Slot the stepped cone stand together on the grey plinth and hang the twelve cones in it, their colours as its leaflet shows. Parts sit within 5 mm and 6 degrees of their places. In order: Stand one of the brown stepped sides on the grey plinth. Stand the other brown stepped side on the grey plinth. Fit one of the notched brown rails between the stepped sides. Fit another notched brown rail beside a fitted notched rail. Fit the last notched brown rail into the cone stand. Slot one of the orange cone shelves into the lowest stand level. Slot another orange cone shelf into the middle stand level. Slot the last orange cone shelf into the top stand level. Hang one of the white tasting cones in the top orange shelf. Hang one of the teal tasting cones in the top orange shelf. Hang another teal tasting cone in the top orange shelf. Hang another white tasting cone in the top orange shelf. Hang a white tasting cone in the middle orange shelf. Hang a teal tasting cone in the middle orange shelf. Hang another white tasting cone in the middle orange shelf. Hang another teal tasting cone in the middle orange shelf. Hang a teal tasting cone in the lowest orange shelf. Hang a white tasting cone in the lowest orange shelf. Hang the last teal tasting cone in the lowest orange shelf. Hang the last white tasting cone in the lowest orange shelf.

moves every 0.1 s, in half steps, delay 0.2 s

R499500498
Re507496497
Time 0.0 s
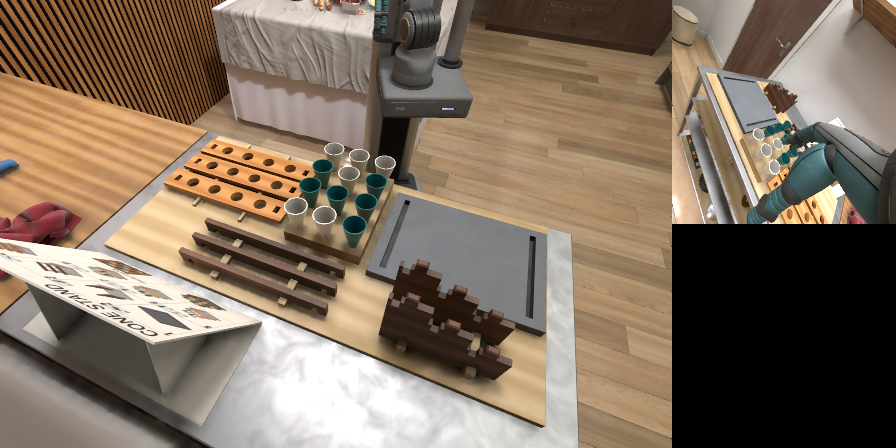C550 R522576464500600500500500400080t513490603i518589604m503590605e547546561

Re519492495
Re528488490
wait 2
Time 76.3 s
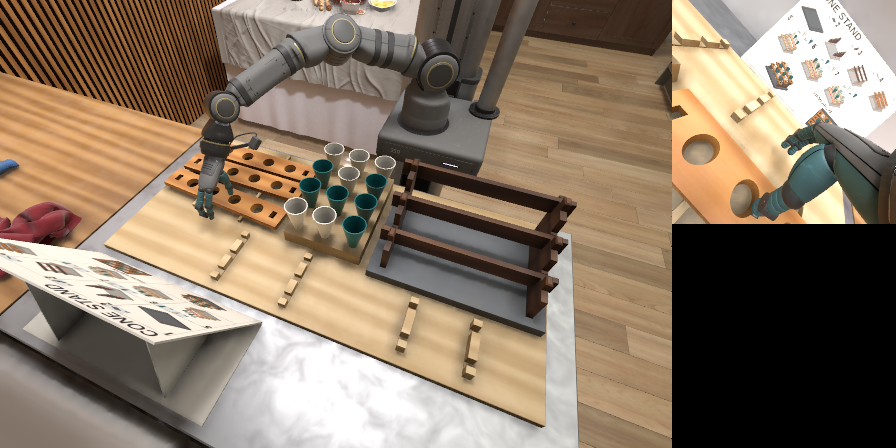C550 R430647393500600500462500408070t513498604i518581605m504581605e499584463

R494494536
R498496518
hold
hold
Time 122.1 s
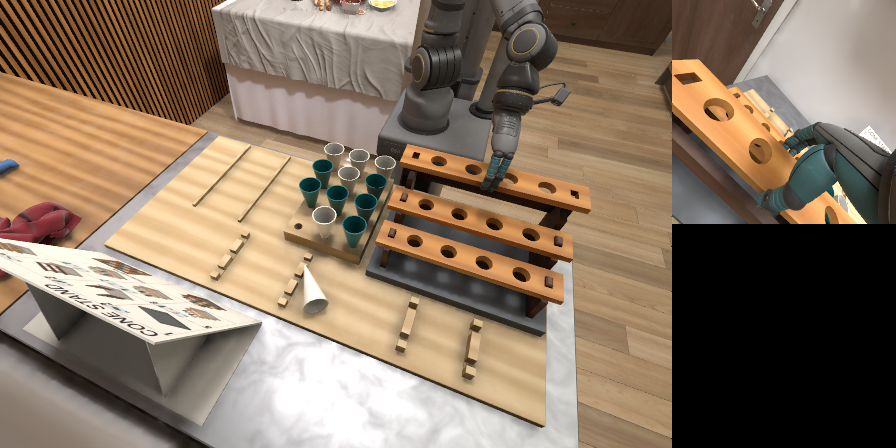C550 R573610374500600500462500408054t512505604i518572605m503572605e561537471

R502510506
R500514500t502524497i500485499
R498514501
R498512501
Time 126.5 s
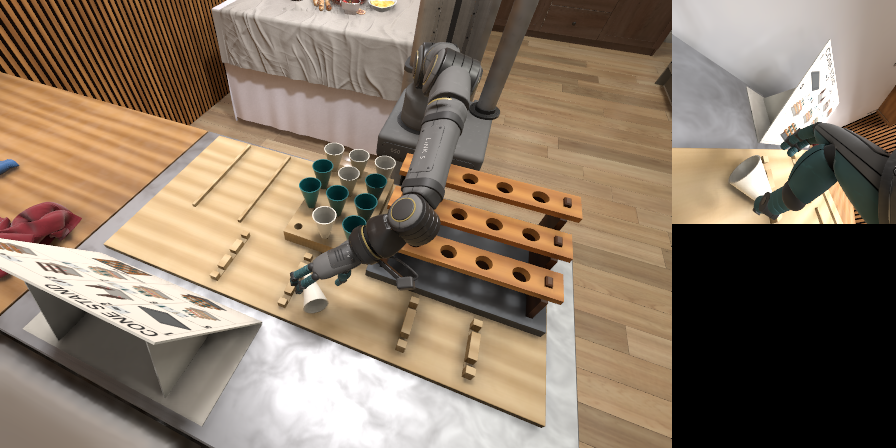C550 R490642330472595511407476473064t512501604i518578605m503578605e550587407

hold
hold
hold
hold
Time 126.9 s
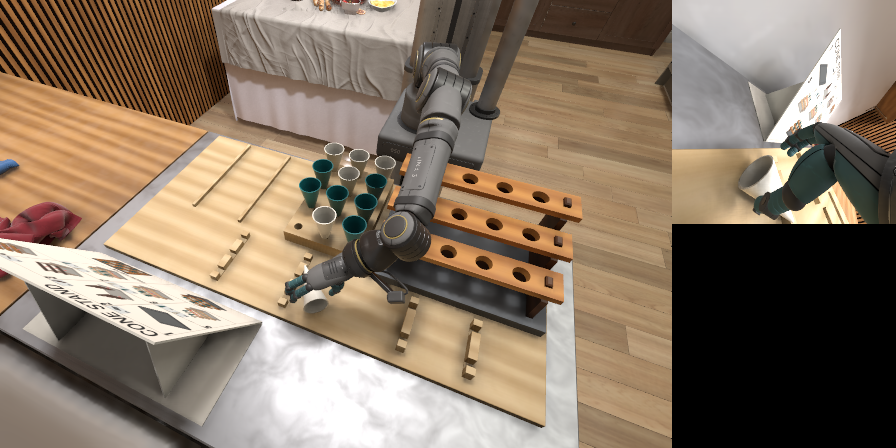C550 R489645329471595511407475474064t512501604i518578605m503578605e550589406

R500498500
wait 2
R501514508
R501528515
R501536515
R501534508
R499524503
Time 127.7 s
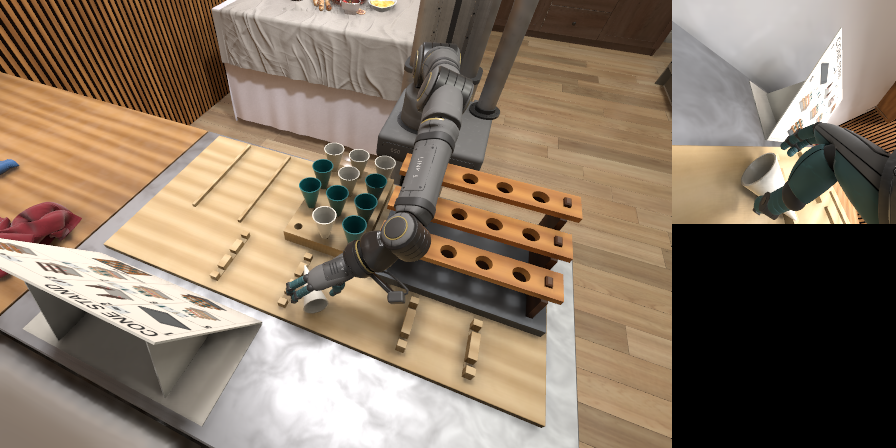C550 R489648330471595511407475473064t512501604i518578605m503578605e551588406

R500512500
hold
hold
hold
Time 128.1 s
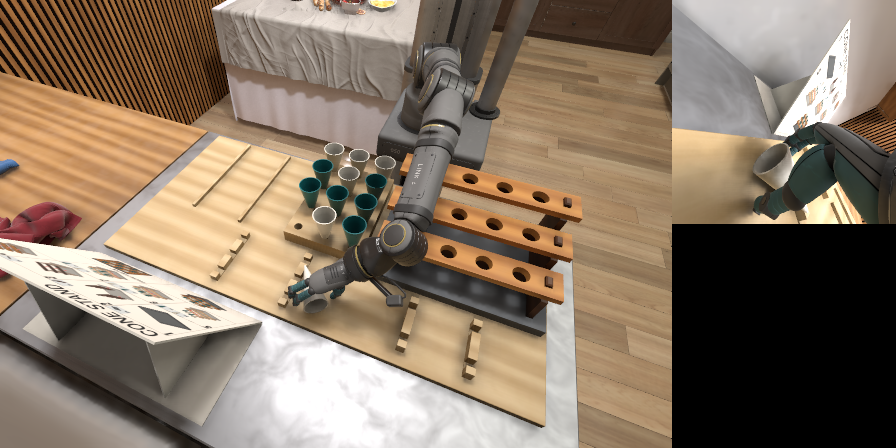C550 R489652331471595511407475474064t512501604i518578605m503578605e551589406

Rt500504500i500497500m500497500
Rt500506500i500495500m500495500
Rt500506500m500495500
Rt500506500i500495500m500495500
Rt500505500i500495500m500495500
Rt500505500i500495500m500495500
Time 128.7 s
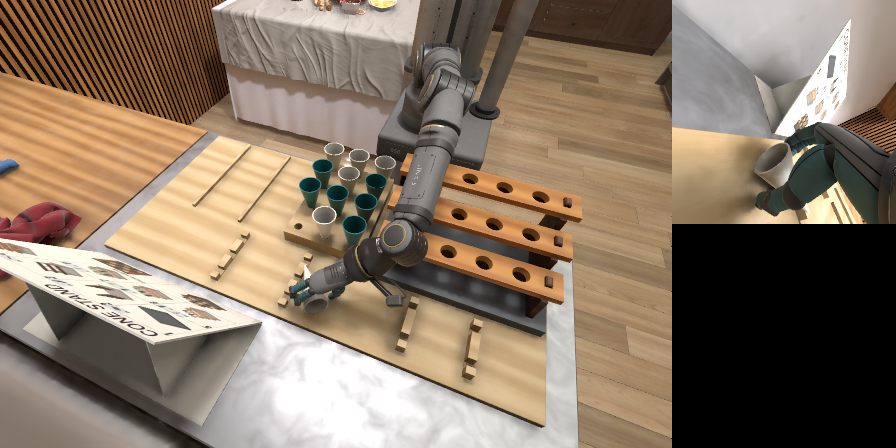C550 R489652331471595511407475474054t512506604i518573605m503573605e551589406

Rt500505500i500495500m500495500
Rt500504500i500495500m500495500
Rt500504500i500495500m500495500
Rt500504500i500495500m500495500
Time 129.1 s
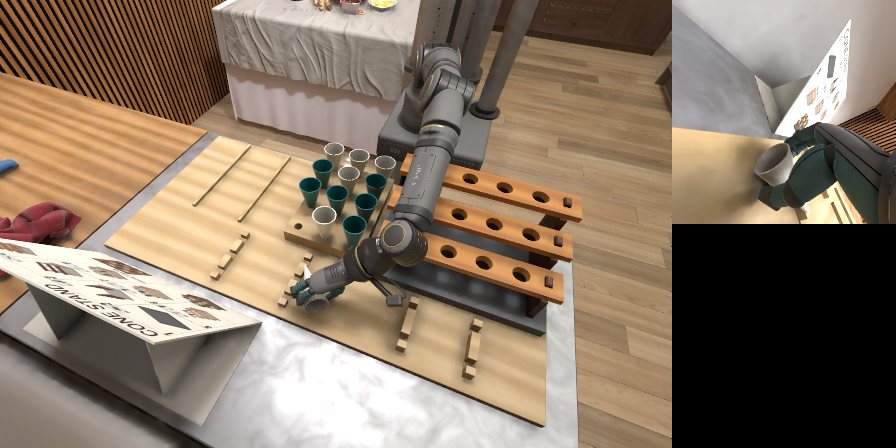C550 R489652331471595511407475474043t512512604i518567605m503567605e551589406

Rt500499500i500499500m500495500
Rm500495500
Ri500501500m500495500
Rt500503500i500498500m500500499
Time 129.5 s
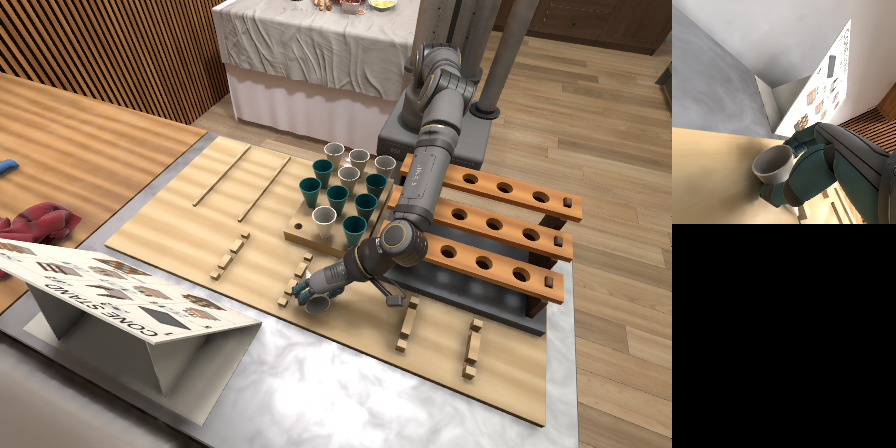C550 R489652331471595511407475474038t513512604i518564606m503561605e551589406

Rt501508499i500495499m500500499
Ri500496500
hold
Rt500506500i500496500m500498500
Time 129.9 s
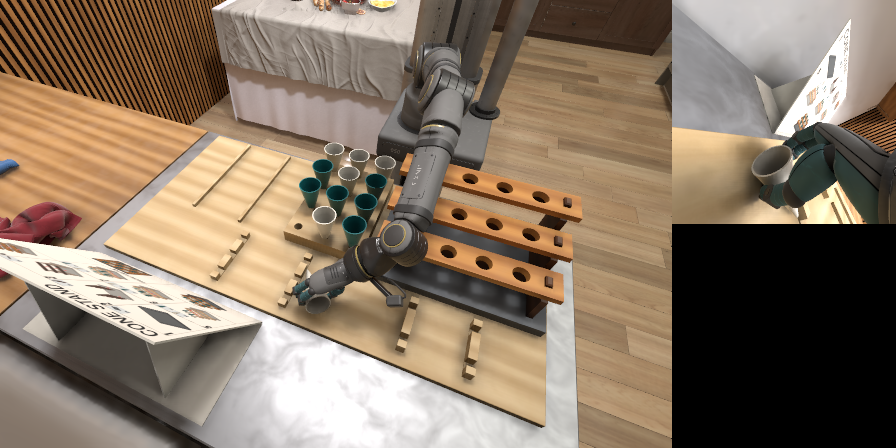C550 R489652331471595511407475474036t513513604i518563605m503561605e551589406

Rt500507500i499494499m500497500
hold
Rt500509499i500493499m500496499
hold
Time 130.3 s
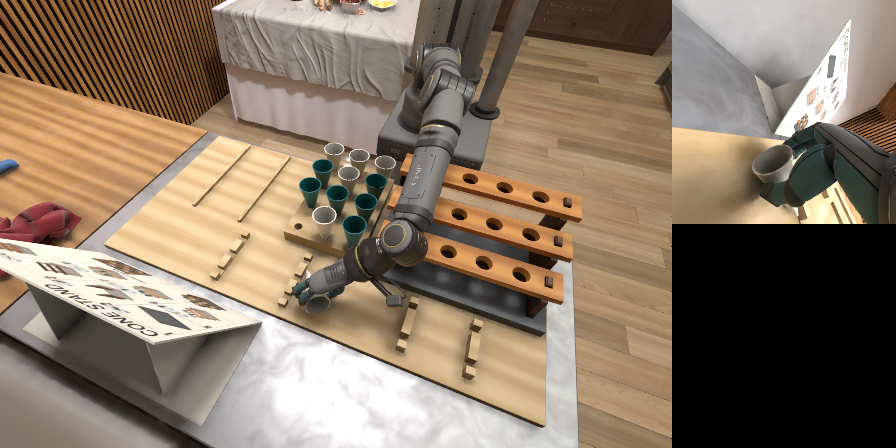C550 R489652331471595511407475474036t513513605i518563606m503561605e551589406

R498494501t500510499
R498472501
R501442502
R508408505497498497500
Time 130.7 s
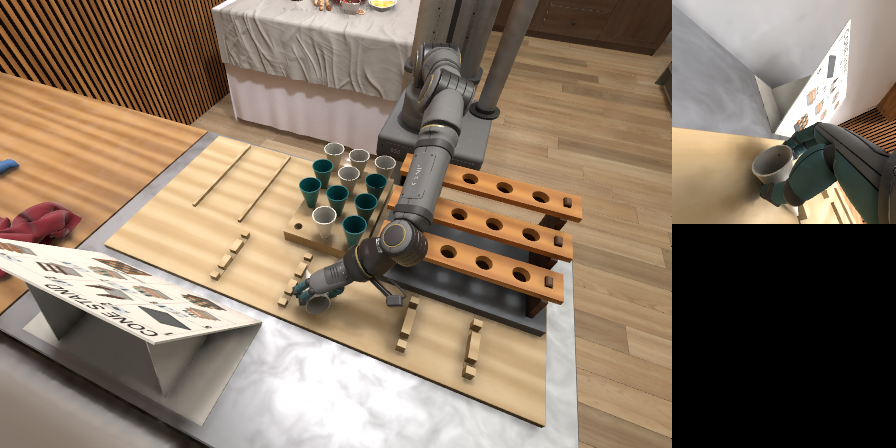C550 R489652331471595511407475474035t512513605i518562606m503560605e551589406

R519390512495492491500t501511498
R536394523491484482500i499493498m500496499
R552414532490476472500t501512498
R563436536486472467500
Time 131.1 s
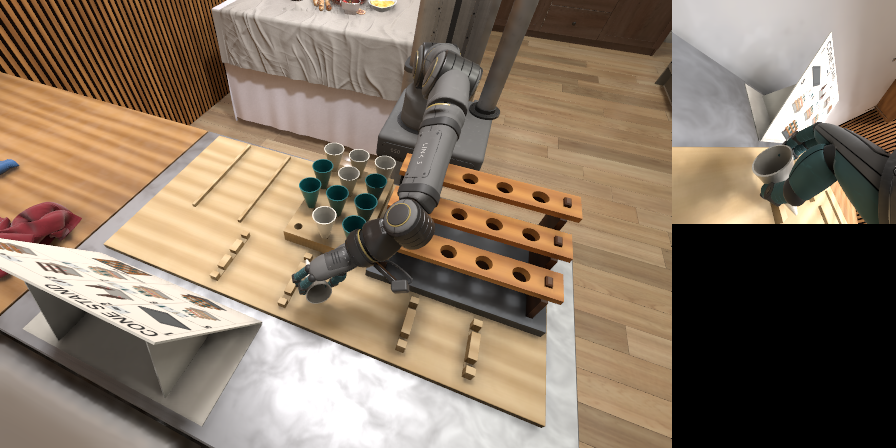C550 R491637332474596508407477472035t512514605i518562606m503560605e553574411

R567452537485470465500
R567460537486470467500
R565462538486470467500
R565464538485470465500
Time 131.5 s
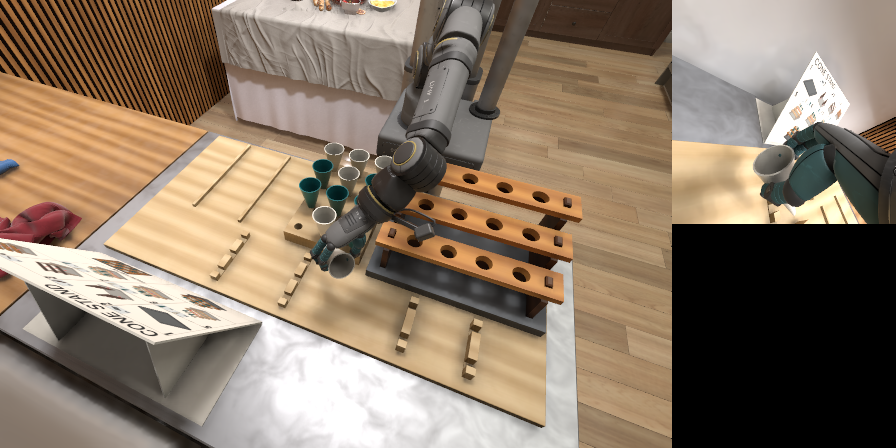C550 R503626337492600496410491457034t512514604i517562605m503560605e554555425

R565464536485472465500
R565466536487472464500
R565466536487470464500
R565466536485470465500
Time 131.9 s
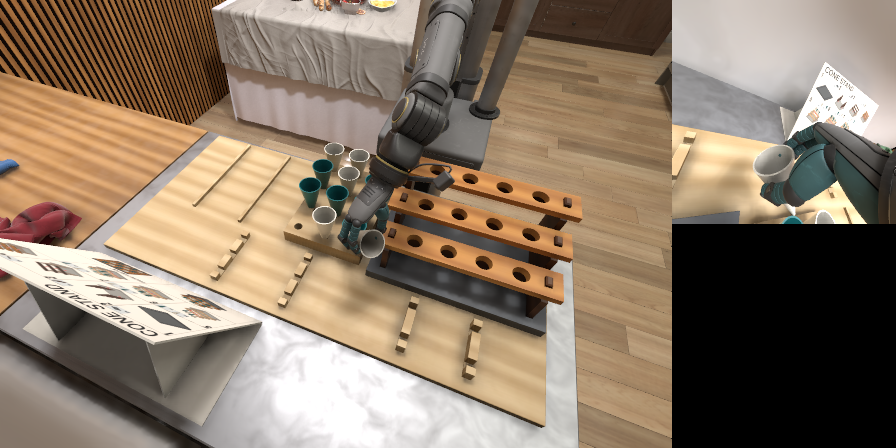C550 R515619343513598487419503442034t512514604i517562605m503560605e552546438

R564464534485470465500
R566464533485470465500
R566466533487470464500
R566468533484470463500
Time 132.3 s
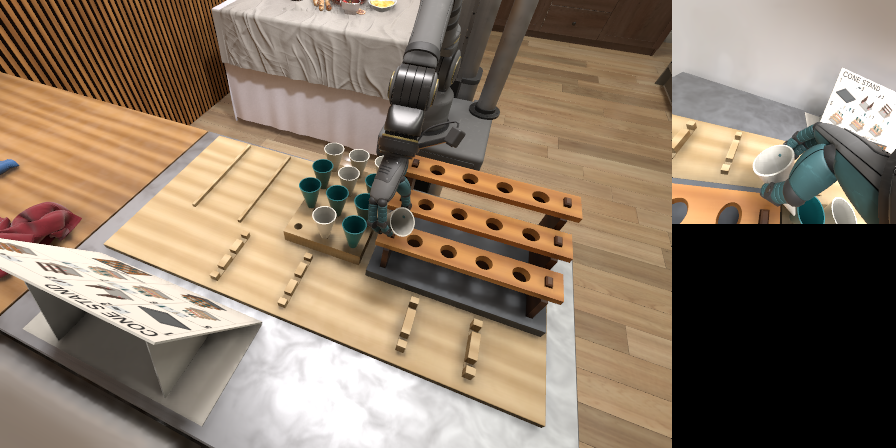C550 R528613349535592483432513428034t512514604i517562605m503560605e551541450

R565468531484470463500
R565466531484470463500
R567466531485468465500
R567466531485468465500
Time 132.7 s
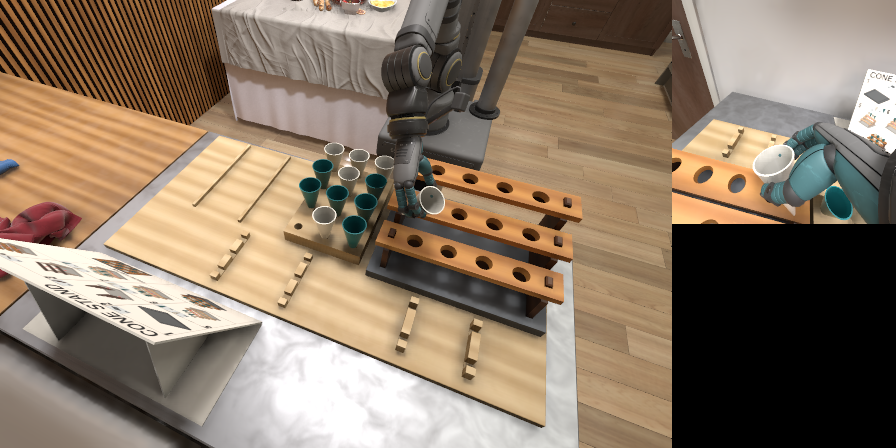C550 R541607355556581483449517416034t512514604i517562605m503560605e552539456

R567466531484470463500
R567466531484470463500
R567466531484470463500
R567466531485470465500
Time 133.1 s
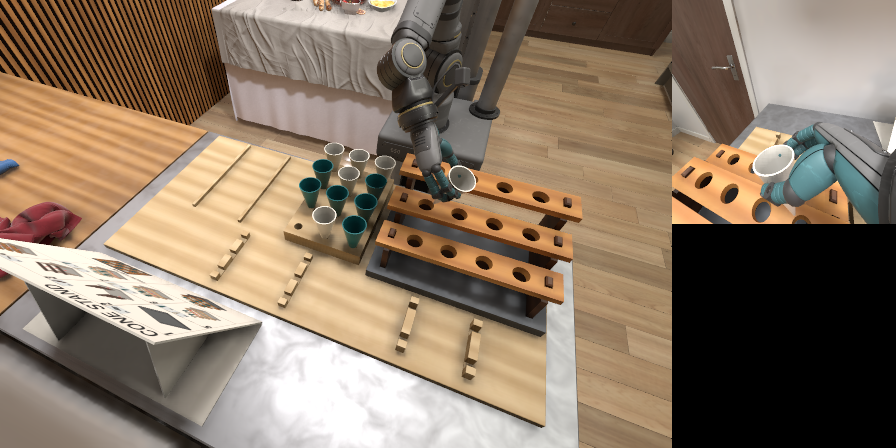C550 R553601361574566488469517406034t512514604i517562605m503560605e554538459

R567468531485470465500
R567468531485470465500
R567470531485470465500
R567476531485470465500
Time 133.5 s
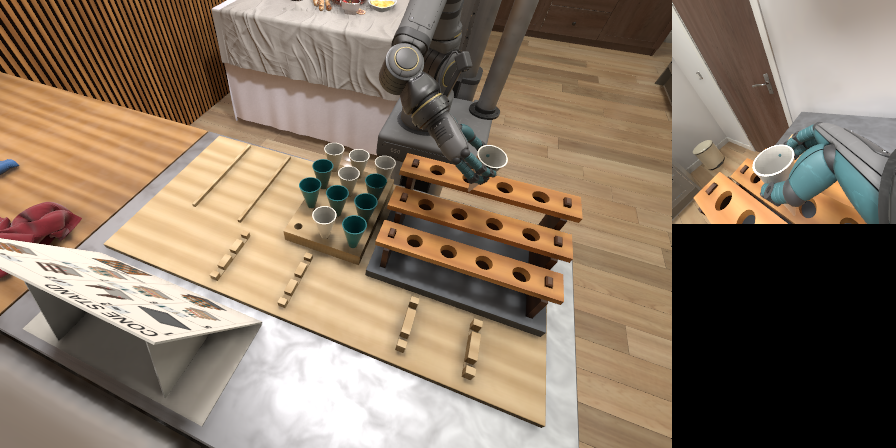C550 R566595367588548497490512401034t512514604i517562605m503560605e555538459

R564488529486472469500
R549512522489478476500
R531532514492486484500
R513530506t500512498i500493499
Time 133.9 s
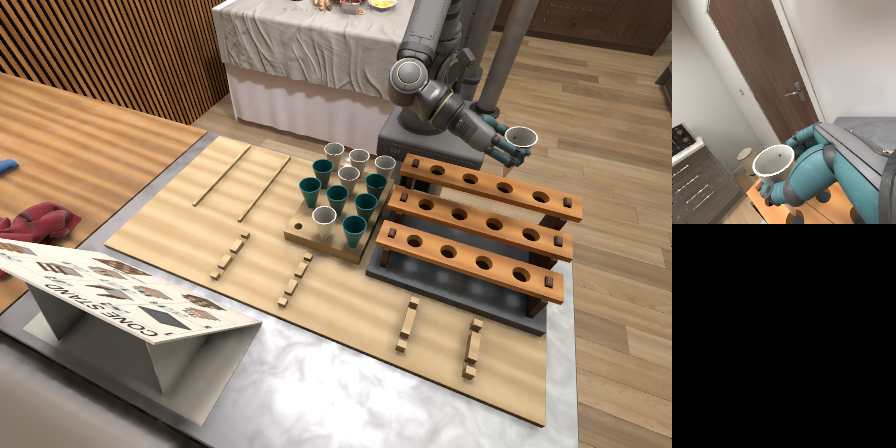C550 R578590372595530509509503400034t512514604i517562605m503560605e553539457

hold
R500504500
hold
hold
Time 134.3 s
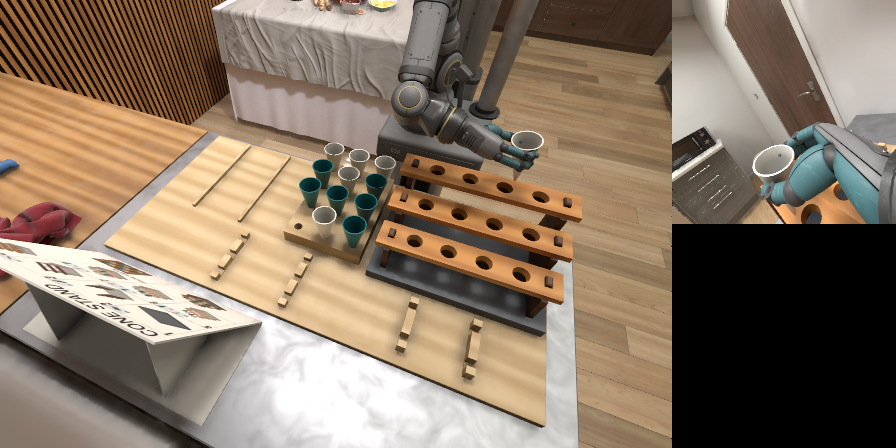C550 R581594374596526513513500401034t512514604i518562605m503560605e550540454

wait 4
R497500499
hold
hold
hold
R497498499498500507500
R496496500497502514500
R496492500496504525500
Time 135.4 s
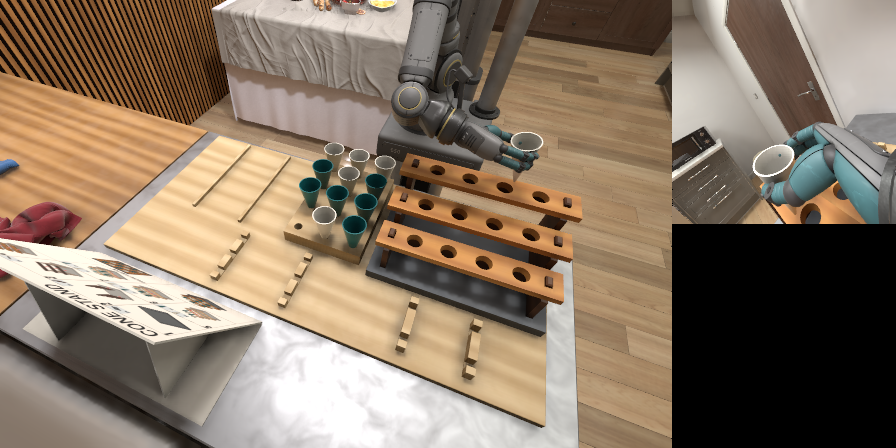C550 R581595373596526513513500401034t512514604i518562605m503560605e550540454

R496492500496506529500
R496492500495506527500
R496498500495504521500
R497514499496502512500
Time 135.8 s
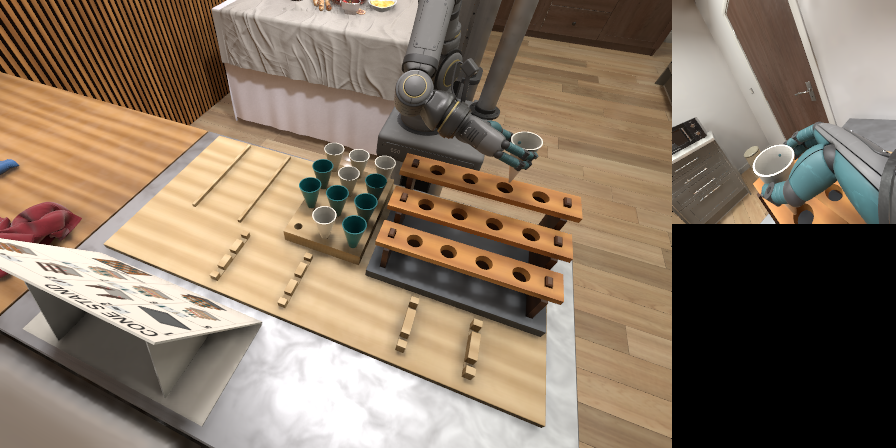C550 R580594373591540510511499401034t512514604i518562605m503560605e556538459

R500534500
R500556500
R498568501
R498564501
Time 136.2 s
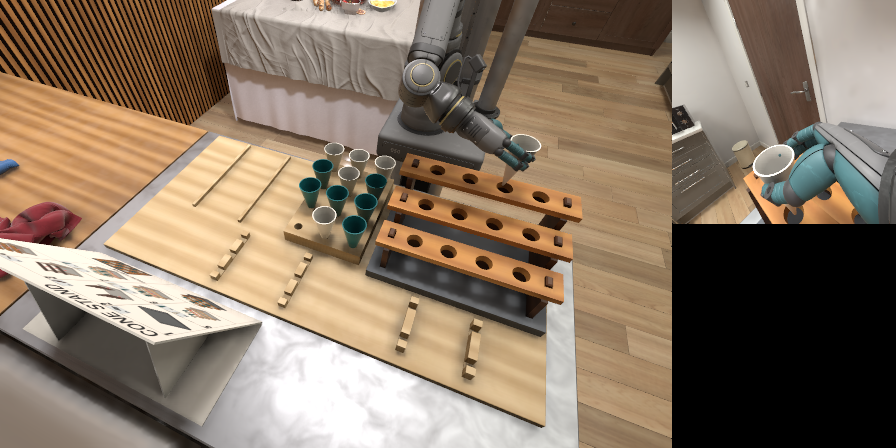C550 R580598373588547508510498400034t512514604i518562605m503560605e555538458

R498554501
R498538501
R497526499
R497514499
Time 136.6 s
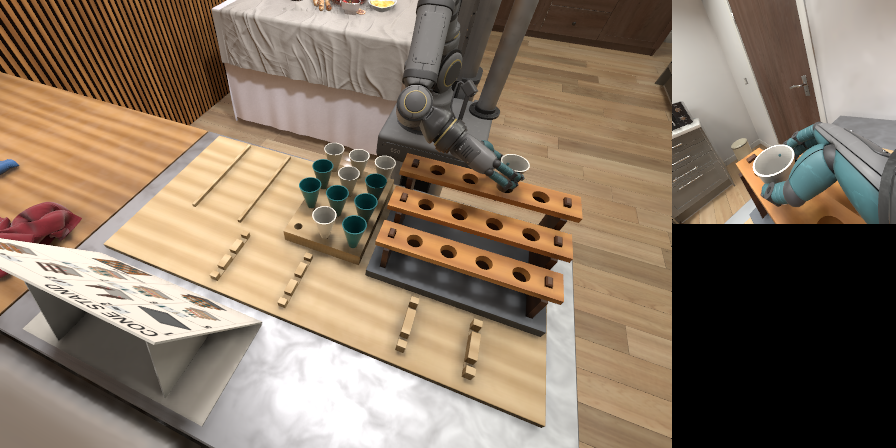C550 R580609373588546508510498401034t512514604i518562605m503560605e550540453

hold
hold
hold
Rt501509499i500495499
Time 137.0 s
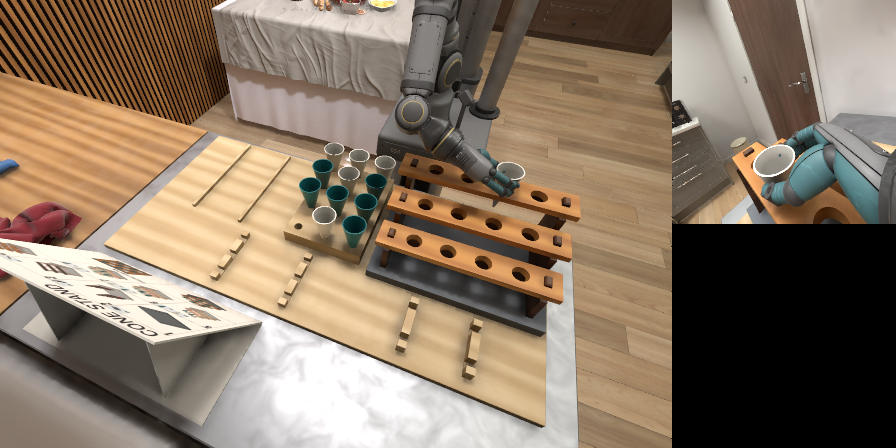C550 R580611373588546508510498400034t512514604i518562605m503560605e549541452

Rt500503500i500498500m500499500
R498498501t500499500i500501500m500501500
R498496501t500499500i500501500m500502500
Rt500498500i500502500m500502500
R496496500t500498500i500502500m500502500
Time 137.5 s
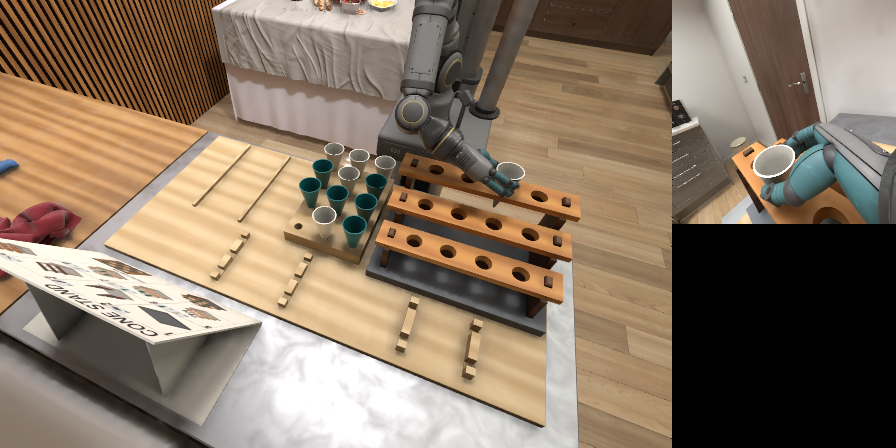C550 R580611373588547508510498400038t512512605i518564605m503562605e549541452

R491492499t500495500i500506500m500507500
R487486499t501492500i500510500m500511500
R489466498i500508500
R491448499501500502500t501496500
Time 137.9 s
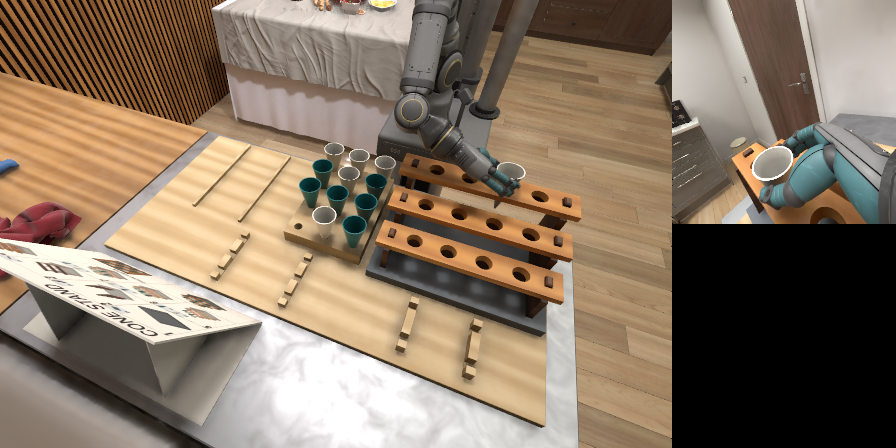C550 R579610373588547508510498400048t512508605i518570605m503568606e549540453

R479442506500498511500
R461450515497496520500
R440472522492494531500
R431494526492494537500
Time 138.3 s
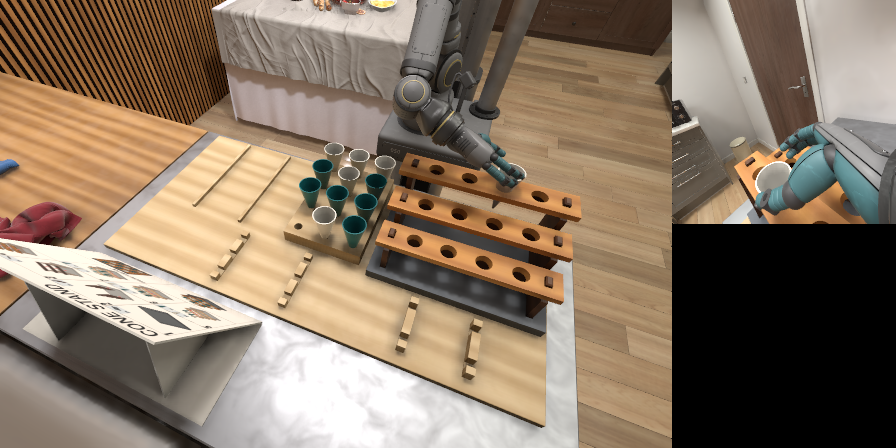C550 R575601374585551508511498401057t513504605i518574605m503574605e554539458

R422510527492492541500
R422516527493492543500
R421516529491492544500
R423516529491492544500
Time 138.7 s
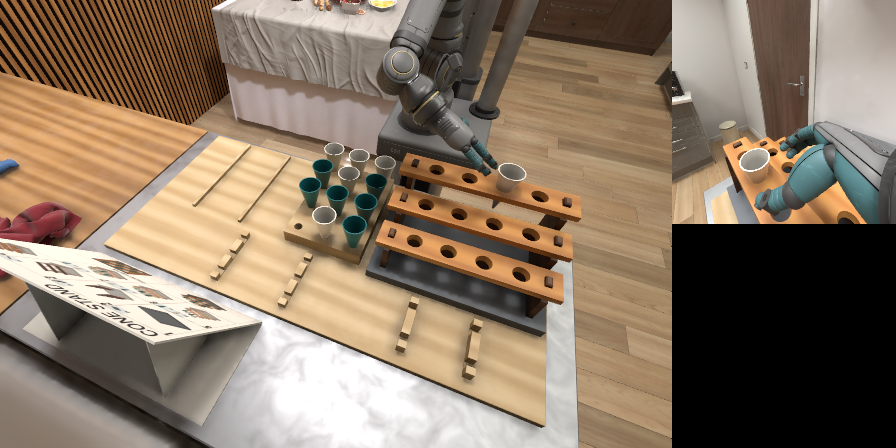C550 R562602379570571508515496401057t513504605i518574605m503574605e557538462

R423516529492492541500
R423518529492492541500
R423518529493492543500
R423518529493492543500
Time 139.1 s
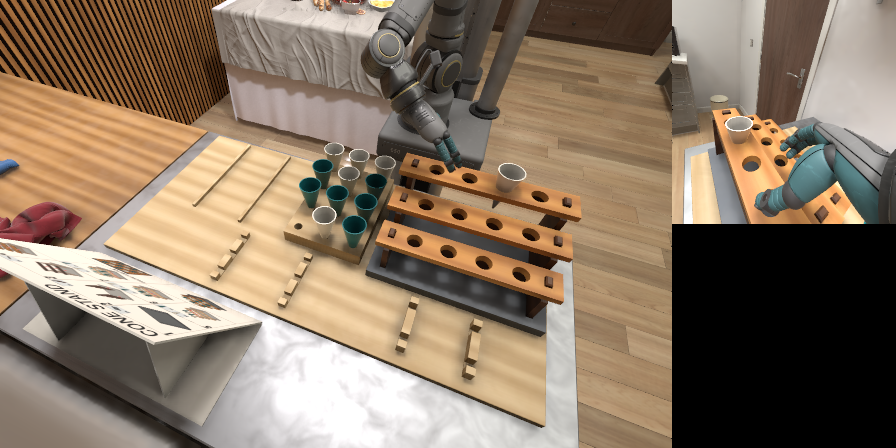C550 R548606384550587507521496402057t513504605i518574605m503574605e559537464

R423518529493492543500
R425520528493492543500
R425522528491492544500
R428528529492492541500
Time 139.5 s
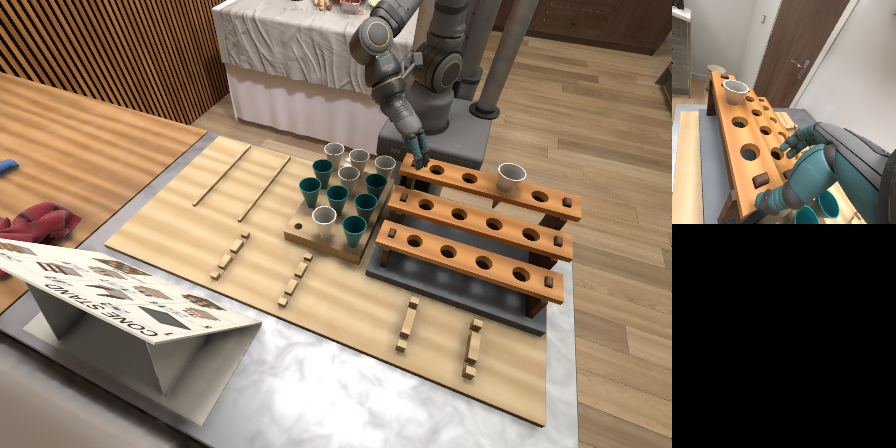C550 R534609389525597504526498404057t513504605i518574605m503574605e561537466

R439552525494494534500
R453574517495496526500
R474580510497498516500
R489566504
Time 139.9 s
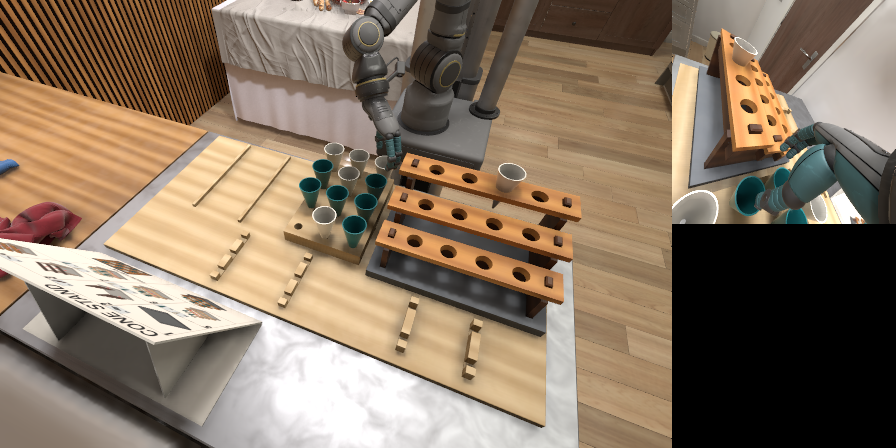C550 R522618394503600501531500405057t513504605i518574605m503574605e561537466

R498540501
R500518500
hold
hold
